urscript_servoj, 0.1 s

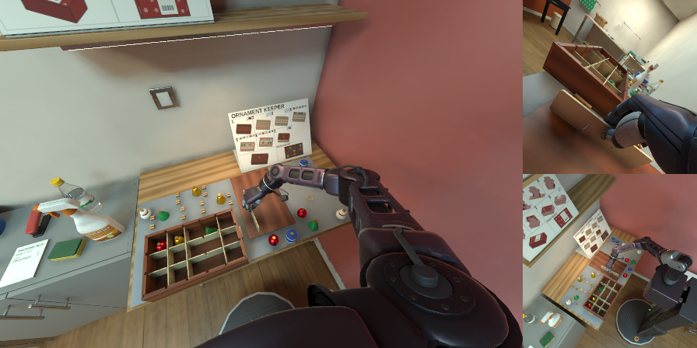R joints 54 40 -86 71 122 -47 -86, 466 -108 63, -2 16 -99, 1 99 16, 0, tips 12 35 104, 20 44 105, 5 45 105, -9 36 47, -18 35 43. Torso joints 827. Base. Head -20 50. Camera 124 -29 704, 60 -22 -77, -34 -94 0
servoj([0.9410, 0.7016, -1.4984, 1.2415, 2.1367, -0.8263, -1.5048])
rq_move(255)
set_thumb([0.012, 0.035, 0.104])
set_index([0.020, 0.044, 0.105])
set_middle([0.005, 0.045, 0.105])
set_ring([-0.009, 0.036, 0.047])
set_little([-0.018, 0.035, 0.043])
set_torso([0.827])
set_base([0.000, 0.000, 0.0000])
set_head([-0.3497, 0.8743])

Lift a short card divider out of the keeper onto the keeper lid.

servoj([0.9414, 0.7021, -1.4986, 1.2424, 2.1363, -0.8256, -1.5044])
set_thumb([0.017, 0.063, 0.088])
set_index([0.016, 0.028, 0.097])
set_middle([0.004, 0.031, 0.096])
set_ring([-0.009, 0.035, 0.047])
set_base([0.000, 0.000, -0.0002])
